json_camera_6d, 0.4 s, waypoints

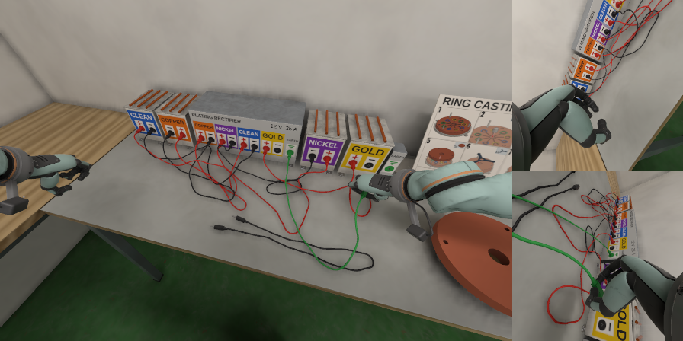R 275 60 502, 28 37 89, -78 -45 43, 1, tips 15 29 90, 15 48 92, 6 38 52. L -414 33 448, -27 59 76, -36 67 -65, 8, tips 15 -25 90, 15 -55 91, 6 -36 62. Base. Head 0 34. Camera 506, 0 -70 -72
{"right": {"position": [0.275, 0.060, 0.502], "rotation": [-0.556, 0.815, -0.166, -0.784, -0.447, 0.432], "gripper": 0.001, "thumb": [0.015, 0.029, 0.090], "index": [0.015, 0.048, 0.092], "middle": [0.006, 0.038, 0.052]}, "left": {"position": [-0.414, 0.033, 0.448], "rotation": [0.890, 0.455, -0.030, -0.363, 0.668, -0.649], "gripper": 0.008, "thumb": [0.015, -0.025, 0.090], "index": [0.015, -0.055, 0.091], "middle": [0.006, -0.036, 0.062]}, "base": [0.000, 0.000, 0.000], "head": [0.000, 0.600]}

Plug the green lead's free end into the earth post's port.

{"right": {"position": [0.340, 0.057, 0.530], "rotation": [-0.401, 0.883, -0.246, -0.895, -0.320, 0.310], "gripper": 0.000, "thumb": [0.017, 0.049, 0.078], "index": [0.020, 0.029, 0.077], "middle": [0.006, 0.038, 0.053]}, "left": {"position": [-0.413, 0.032, 0.447], "rotation": [0.890, 0.455, -0.030, -0.363, 0.668, -0.649], "gripper": 0.008, "thumb": [0.015, -0.024, 0.090], "index": [0.014, -0.055, 0.092], "middle": [0.006, -0.036, 0.062]}, "base": [0.000, 0.000, 0.001], "head": [0.001, 0.600]}
